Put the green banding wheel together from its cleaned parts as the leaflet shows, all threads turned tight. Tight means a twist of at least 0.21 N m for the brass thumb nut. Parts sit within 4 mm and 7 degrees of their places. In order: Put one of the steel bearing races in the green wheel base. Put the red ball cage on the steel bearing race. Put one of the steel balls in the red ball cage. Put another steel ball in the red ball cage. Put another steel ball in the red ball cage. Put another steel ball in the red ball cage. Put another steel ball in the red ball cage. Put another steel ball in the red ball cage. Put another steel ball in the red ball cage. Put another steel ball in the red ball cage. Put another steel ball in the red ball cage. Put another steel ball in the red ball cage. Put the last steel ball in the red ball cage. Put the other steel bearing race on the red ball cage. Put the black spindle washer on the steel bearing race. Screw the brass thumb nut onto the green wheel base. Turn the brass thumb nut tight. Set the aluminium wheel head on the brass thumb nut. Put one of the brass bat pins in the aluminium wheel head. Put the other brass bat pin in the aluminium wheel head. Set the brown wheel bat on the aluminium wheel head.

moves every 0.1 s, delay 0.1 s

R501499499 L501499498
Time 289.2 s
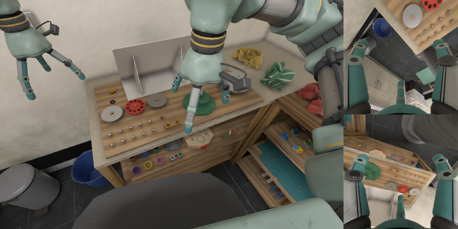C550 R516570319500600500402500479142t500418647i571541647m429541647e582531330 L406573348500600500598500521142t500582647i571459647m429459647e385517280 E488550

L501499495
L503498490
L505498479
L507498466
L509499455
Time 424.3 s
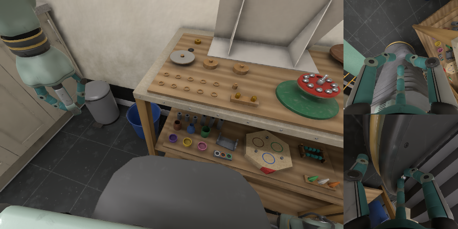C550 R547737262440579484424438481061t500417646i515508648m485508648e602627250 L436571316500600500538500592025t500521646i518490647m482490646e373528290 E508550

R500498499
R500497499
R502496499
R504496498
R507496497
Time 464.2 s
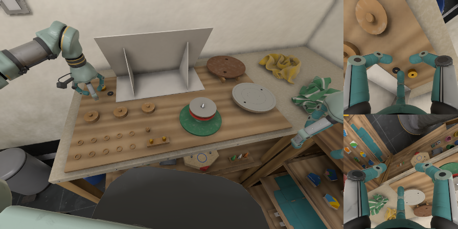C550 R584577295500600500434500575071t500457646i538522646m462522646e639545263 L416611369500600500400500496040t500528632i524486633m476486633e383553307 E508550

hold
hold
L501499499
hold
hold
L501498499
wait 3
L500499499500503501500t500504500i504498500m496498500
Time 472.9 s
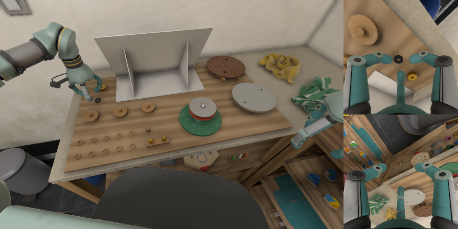C550 R584577295500600500434500575071t500457646i538522646m462522646e639545263 L413612369499600499400499508040t500528633i524486632m476486633e382553306 E508550

L506503503501489499500
L506506501
L505509501
L503511500
L501512500
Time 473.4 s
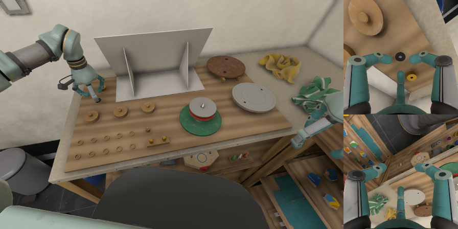C550 R584577295500600500434500575071t500457646i538522646m462522646e639545263 L415614370499600499400499496040t500528632i524486633m476486633e384555307 E508550

L500513499
L500513499
L500511499
L500509499
hold
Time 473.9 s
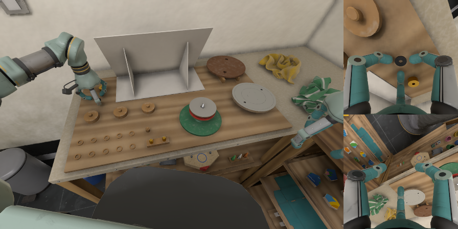C550 R584577295500600500434500575071t500457646i538522646m462522646e639545263 L416620370499600499400499496040t500528632i524486633m476486633e384558307 E508550

hold
hold
Lt500496500i497502500m503502500
Lt500495500i496503500m504502500
Lt500495500m504502500
Lt500497500i496502500m504502500
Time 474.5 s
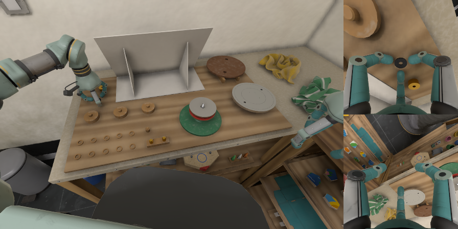C550 R584577295500600500434500575071t500457646i538522646m462522646e639545263 L416621370499600500400499496033t500524632i521488632m479488632e384558307 E508550

Lt500497500i496502500m504502500
Lt500497500i496502500m504502500
Lt500497500i496502500m504502500
Lt500497500i496502500m504502500
Lt500496500i496502500m504503500
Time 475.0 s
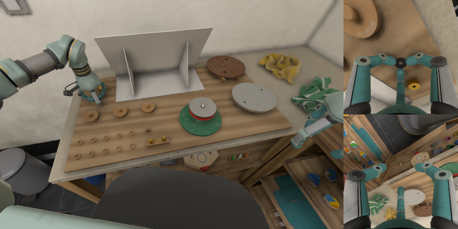C550 R584577295500600500434500575071t500457646i538522646m462522646e639545263 L416621370499600500400499496022t500520632i516491632m484490632e384558307 E508550

Lt500501500i499501500m501501500
Lt500499498i497502497m503502497
Lt500498497i495503496m505503496
Lt500497498
L500496499
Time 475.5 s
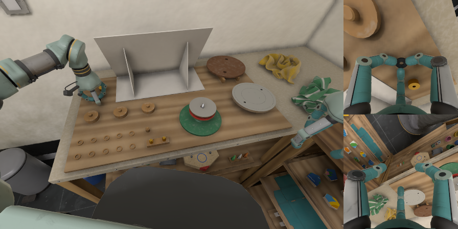C550 R584577295500600500434500575071t500457646i538522646m462522646e639545263 L416621370499600500400499496021t500520632i516491632m484491632e384558307 E508550

L500491499m504502498
L501478498
L502466496
L509455485
L517451471
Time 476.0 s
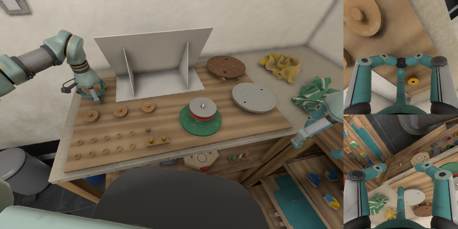C551 R584577295500600500434500575071t500457646i538522646m462522646e639545263 L416614370499600500400499496021t500520632i516492632m484491633e384554307 E508550

L529457456
L537467447
L548478448
L557483456
L567485470
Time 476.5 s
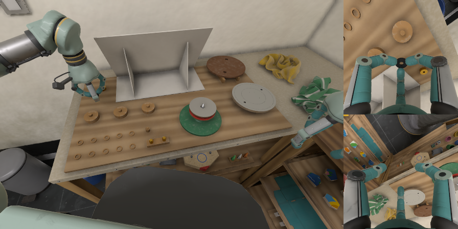C550 R584577295500600500434500575071t500457646i538522646m462522646e639545263 L428600354499600500400499496021t500520632i516492632m484491633e380549303 E508550

L573487483
L575489491
L576490495i496501498m505503497e556495540
L576490496
L576490497
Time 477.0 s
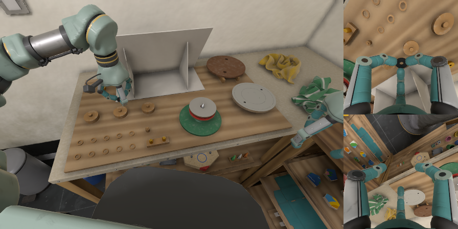C551 R584577295500600500434500575071t500457646i538522646m462522646e639545263 L457595346499600500400499496021t500520632i516492632m484491633e395548317 E508550

L575490497
L575490497
L575490497
L575491497
L574491497
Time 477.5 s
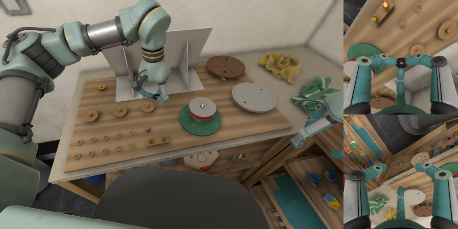C551 R584577295500600500434500575072t500457646i538522646m462522646e639545263 L493591346499600499400499496021t500520632i515491632m484491633e429544331 E508550

L573491496
L571490496
L565492497
L547498498501500499500
L527505498
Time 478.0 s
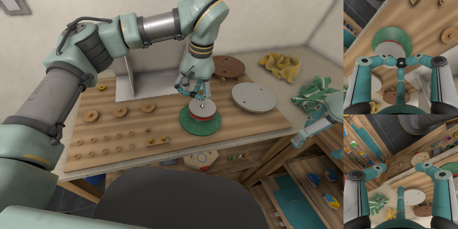C551 R583577295500600500434500575072t500457646i538522646m462522646e638545263 L521588345499600499400499496021t500520632i515491632m484491633e453541332 E508550

L509506499
hold
hold
Lt500498499i496503497m505503496
hold
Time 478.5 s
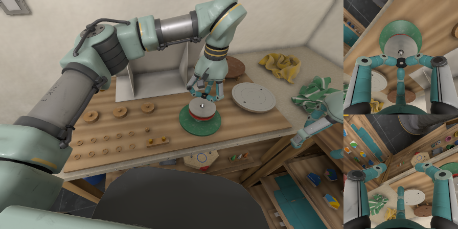C551 R583577295500600500434500575072t500457646i538522646m462522646e638545263 L528589345499600500400499496021t500520632i515491632m484491633e460542331 E508550

hold
hold
hold
hold
hold
hold
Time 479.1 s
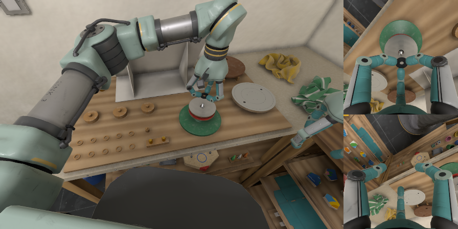C551 R583577295500600500434500575072t500457646i538522646m462522646e638545263 L528589345499600500400499496021t500521633i515492632m484491632e460542331 E508550

L498499499
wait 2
L499504499499500502500
L500509499499500504500
L500516499498500505500
L501519500498500505500
L500518500
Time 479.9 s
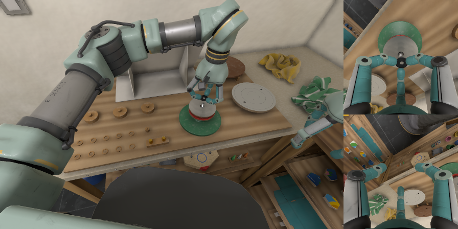C550 R583577295500600500434500575072t500457646i538522646m462522646e638545263 L528593345495600498400495496021t500521633i515492632m484491632e462543331 E508550

L499514499
L498510499
L498507499t500496498i497502498m504503497
hold
hold
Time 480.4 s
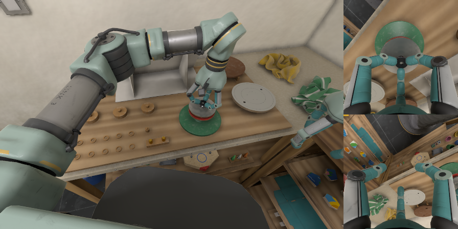C550 R583577295500600500434500575072t500457646i538522646m462522646e638545263 L528599345493600497400493496021t500520633i516491632m485492631e463547331 E508550

hold
hold
Li496503498m503502499
hold
L499502498
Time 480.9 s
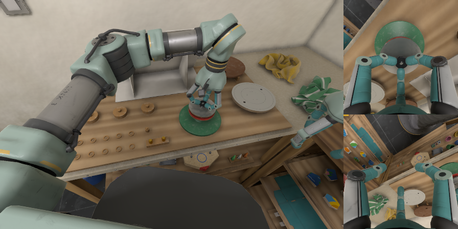C551 R583577295500600500434500575072t500457646i538522646m462522646e638545263 L528599345493600497400493496021t500520633i516491633m485491632e463547331 E508550

L499505499
L499508499
L499507499
L499505499
hold
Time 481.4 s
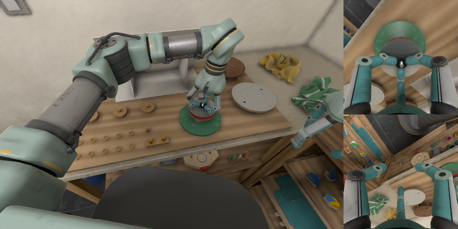C551 R583577295500600500434500575072t500457646i538522646m462522646e638545263 L528602345493600497400493496021t500520633i516491633m485491632e463549331 E508550

hold
hold
L498499499t500498499i498502498m501501499
L498498499t500500501i499500500m501500500
L498496499t500502500i501499500m499499500
L499493499t500503500i503498500m497499500
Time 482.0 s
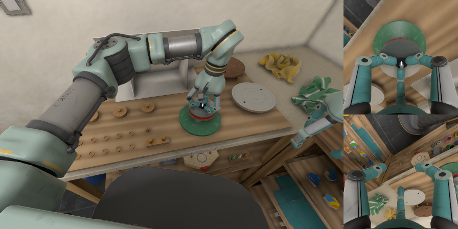C550 R583577295500600500434500575072t500457646i538522646m462522646e638545263 L528602345493600497400493496021t500520633i516491633m485491632e463549331 E508550

L499484499t500505500i504498500m496498500
L499476499t500508500i508495500m492496500
L499473499t500506500i507496500m493495501
L499476498m494496501
L499484498
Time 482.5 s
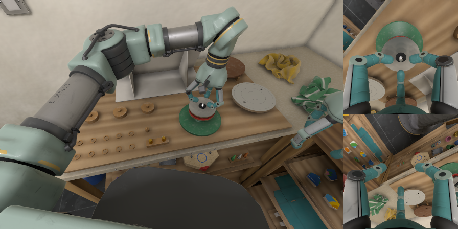C550 R583577295500600500434500575072t500457646i538522646m462522646e638545263 L528595345493600497400493496039t500529633i523487633m477487632e464544331 E508550

Li501499500
hold
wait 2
Lt500502502i502499502m498499502
Lt500513510i512493510m488493510
Lt500528514i528484515m472484515
